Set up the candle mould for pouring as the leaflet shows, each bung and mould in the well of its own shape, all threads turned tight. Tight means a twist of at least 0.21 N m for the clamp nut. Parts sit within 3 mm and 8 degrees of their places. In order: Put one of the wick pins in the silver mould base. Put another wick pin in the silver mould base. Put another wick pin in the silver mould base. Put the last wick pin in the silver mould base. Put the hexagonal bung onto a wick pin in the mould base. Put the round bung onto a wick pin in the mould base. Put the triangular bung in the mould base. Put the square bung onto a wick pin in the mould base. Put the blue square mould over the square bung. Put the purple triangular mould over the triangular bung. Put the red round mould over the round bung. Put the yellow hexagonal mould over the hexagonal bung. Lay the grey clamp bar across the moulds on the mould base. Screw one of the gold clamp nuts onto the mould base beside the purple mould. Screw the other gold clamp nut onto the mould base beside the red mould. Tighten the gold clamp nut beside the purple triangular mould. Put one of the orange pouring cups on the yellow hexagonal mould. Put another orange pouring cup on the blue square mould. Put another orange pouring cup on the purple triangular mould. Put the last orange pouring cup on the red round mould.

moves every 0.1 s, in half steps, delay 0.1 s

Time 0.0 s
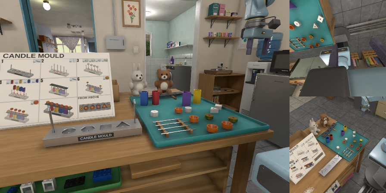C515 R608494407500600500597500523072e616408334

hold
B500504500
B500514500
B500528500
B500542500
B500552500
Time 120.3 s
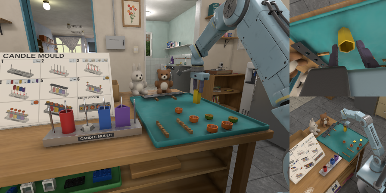C515 R566540438500600500523500403043e568464360

R500512497
hold
hold
R500498500498500501489
hold
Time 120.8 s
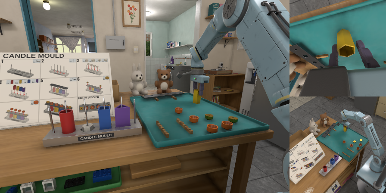C515 R566542438500600500523500403043e568464361

hold
hold
R498500501500500500494
hold
R500500500
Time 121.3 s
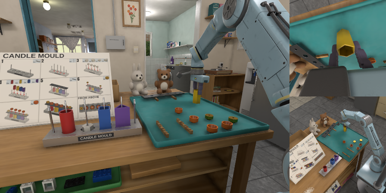C515 R566542438500600500523500403035e568464361

hold
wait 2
R492488496
R479474485
R447466464
R419468445
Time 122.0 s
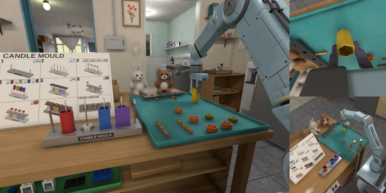C515 R563538436500600500523500403035e567463359

R403468434
R402470433
R402470433
R400470434
R399470432
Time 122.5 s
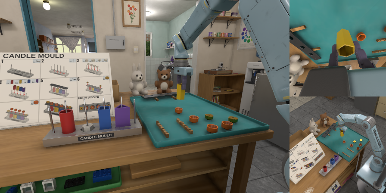C515 R537530417500600500523500403035e557453344

R402470435
R403470434
R402470433
R403470434
R400468434
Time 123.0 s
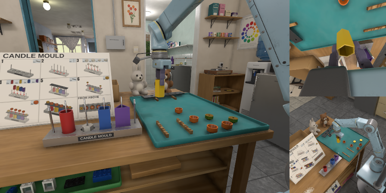C515 R510522399500600500523500403035e550448332

R400468434498498501500
R403470434e476500488
R402470435
R400470434
R402472433
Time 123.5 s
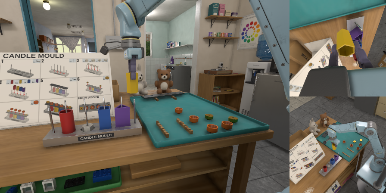C515 R483513380499600499523499403035e543448326

R407476436
R409484440
R417494447
R429506453
R442524461
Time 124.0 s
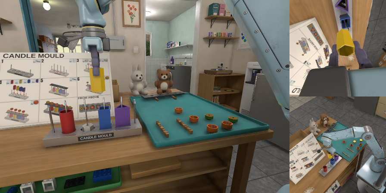C515 R459509363499600499523499403035e531451323

R465550476
R483572487
R495580496
R499580498
R500562500
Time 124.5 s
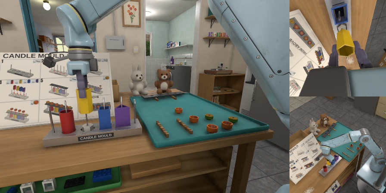C515 R452525358499600499523499403035e525455324

R500540500
R500516500
hold
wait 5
R500502500
R502506499
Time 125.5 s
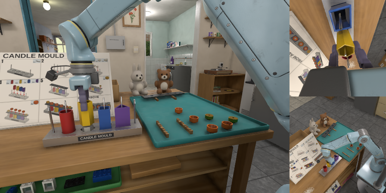C515 R452533358499600499524499403035e523456325

R502508499
R500508500
R500510500
R500510500
R500510500
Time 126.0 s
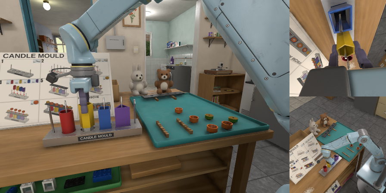C515 R452535358499600499524499403035e522456325

R500510500
R500510500
R500510500
R500510500
R500510500
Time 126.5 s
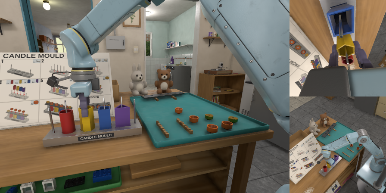C515 R452538358499600499524499403035e522457326

hold
R500502500
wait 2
R500502500500500500510
R500502500500500500508
hold
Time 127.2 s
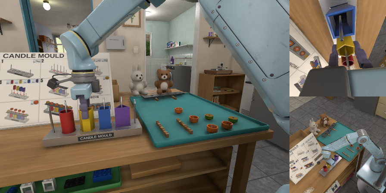C515 R452539358499600499524499403035e521457326

hold
hold
hold
R500482503
R500462507
R504442509500496500500
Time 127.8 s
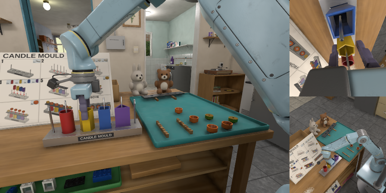C515 R452538359499600499524499403043e522457326

R508430511500488500513
R520432525500470500500
R532450541500450500500
R545472556500436500500e534496530
R554488565500426500500e537498537
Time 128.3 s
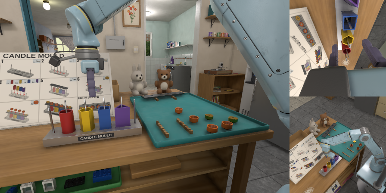C515 R457522365499600499544499410056e527454326

R560506573502420499500
R560520573502420499500
R563530573500422500500
R563534578500420500500
R562536576500420500500
